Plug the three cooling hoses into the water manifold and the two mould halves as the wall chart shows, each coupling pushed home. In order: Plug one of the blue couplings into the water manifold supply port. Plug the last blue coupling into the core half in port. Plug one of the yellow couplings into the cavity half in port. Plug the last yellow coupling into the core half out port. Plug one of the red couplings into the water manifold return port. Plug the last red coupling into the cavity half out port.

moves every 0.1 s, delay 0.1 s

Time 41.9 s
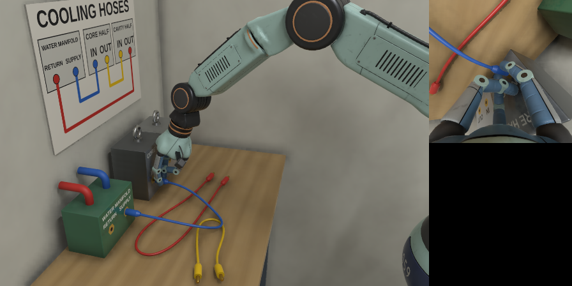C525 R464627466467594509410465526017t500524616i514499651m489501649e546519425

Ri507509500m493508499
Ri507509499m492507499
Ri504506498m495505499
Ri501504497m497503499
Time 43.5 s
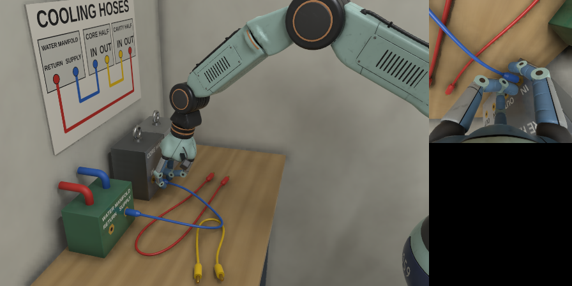C525 R469628463477597507406476526032t500523616i521512647m479512647e546518424

Ri491495500m509495500
Ri488494499m512493499
Ri488493498m512493498
Ri487492496m513493496
Rm515492493
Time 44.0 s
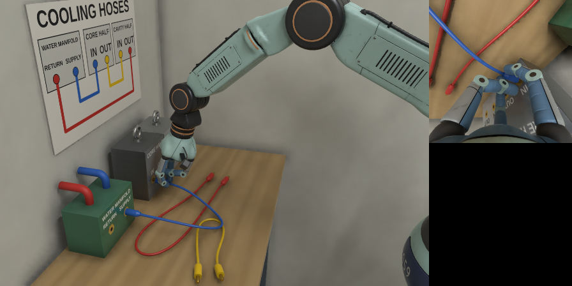C525 R469628463477597507407476526016t500524616i510506646m489506646e546518424

Rm515493492
Ri489495494m517493490
Ri484494491m518494489
Ri480494488m519495488
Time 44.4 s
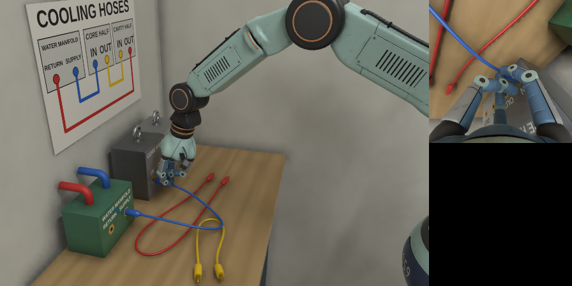C525 R469628463477597507407476526009t500523616i509503646m495501644e546518424

Rt500500498i479495487m520496487
Rt500500497i478497487m521497486
Ri477498487m522498486
Ri477500487m522499486
R501501501i476501487m523500486
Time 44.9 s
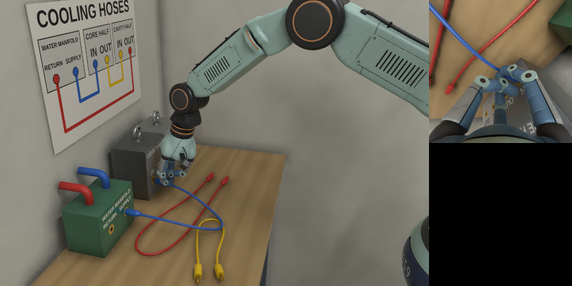C525 R469628463477597507407476526009t500523613i508503646m495502644e546518424

R502501502t500500501m523501486
R499500503t500500502i475502487
R495500503
R492500503500500501500t500500502
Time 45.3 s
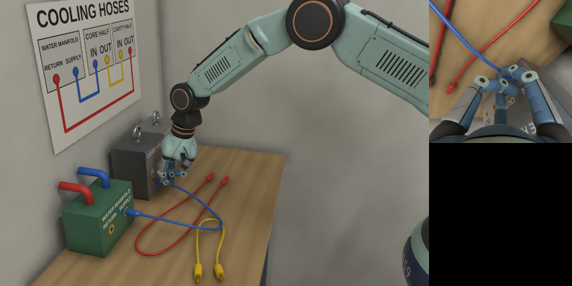C525 R470628464477597506406477526010t500523615i509505647m495503644e546519424

R489499503
R488499504
R488499504t500500497i492499495m504501498
R486499504i487500492m507505498
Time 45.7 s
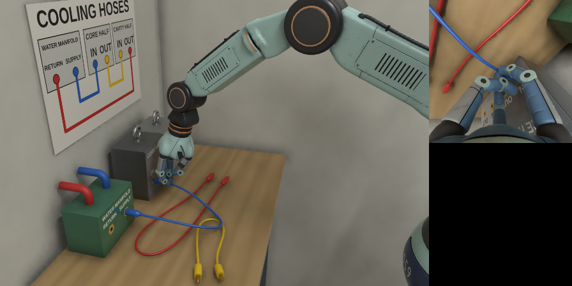C525 R467628465477597506406477526010t500524615i508498645m494496643e545521425

R486500504t500500498i483504491m510510498
R487499503i480506489
R487498503t500500501i479505490m509513501
R489500503i478504489m508513502
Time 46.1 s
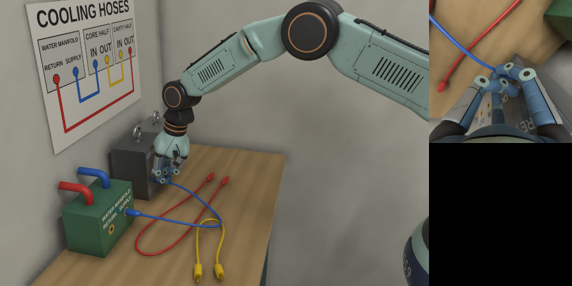C525 R464627466478597506406477526013t500524613i508494643m493492641e544524426

R492501502
R499502500
R505502498
R509503497
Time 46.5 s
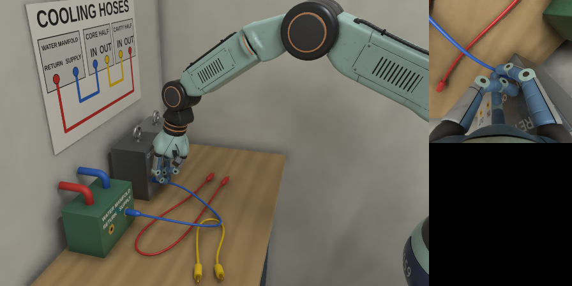C525 R465628465477597506407476526010t500523614i507497644m493495643e544522425

R510503497
Rt500500499i497504500m509506497
Rm513504493
R501502500i500499500m508499496
